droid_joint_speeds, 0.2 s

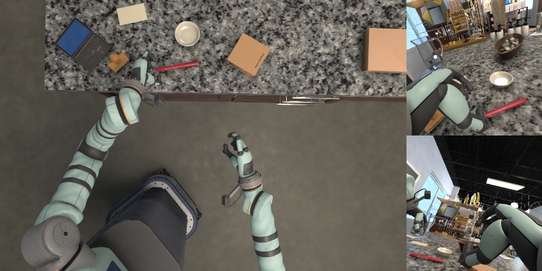R joints 78 28 -66 78 -141 -13 -111, 560 162 145, 3 90 -43, 50 35 79, 22, tips 13 15 91, 14 64 92, 5 37 62. L joints 33 32 19 116 140 125 -159, 538 441 97, 51 -13 -85, -39 -92 -10, 23, tips 13 -15 90, 14 -64 92, 5 -37 62. Torso joints 231. Camera 503 217 927, 2 -1 -100, 78 -63 2

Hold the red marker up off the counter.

[0.43, -0.36, -0.52, -0.78, 0.06, -0.63, -0.06, 0.73, 0.000, 0.000, 0.000, 0.000, 0.000, 0.000, 0.000, 0.000, 0.000, 0.03, -0.03, -0.04, -0.45, 0.30, -0.23, -0.23, 0.71, 0.000, 0.000, 0.000, 0.000, 0.000, 0.000, 0.000, 0.000, 0.000, -0.001]
